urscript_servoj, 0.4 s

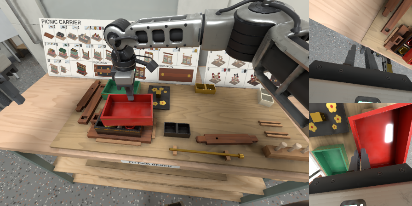R joints 98 8 -101 75 -80 83 -14, 478 11 122, 0 0 -100, -99 17 0, 5. L joints 103 64 -92 99 -83 99 -144, 439 330 194, -1 0 -100, 0 -100 0, 24. Torso joints 372. Base. Head -10 46. Camera 119 -14 446, 68 -12 -72, -17 -98 0
servoj([1.7131, 0.1351, -1.7603, 1.3164, -1.3880, 1.4477, -0.2435]) # right
rq_move(243) # right
servoj([1.7935, 1.1086, -1.6084, 1.7198, -1.4405, 1.7197, -2.5209]) # left
rq_move(199) # left
set_torso([0.372])
set_base([0.000, 0.000, 0.0000])
set_head([-0.1750, 0.8032])

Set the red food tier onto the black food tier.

servoj([1.7217, 0.0281, -1.7782, 1.2157, -1.3541, 1.4415, -0.1466]) # right
rq_move(255) # right
servoj([1.7936, 1.1087, -1.6081, 1.7193, -1.4397, 1.7197, -2.5213]) # left
set_base([0.000, 0.000, -0.0003])
set_head([-0.1763, 0.8035])
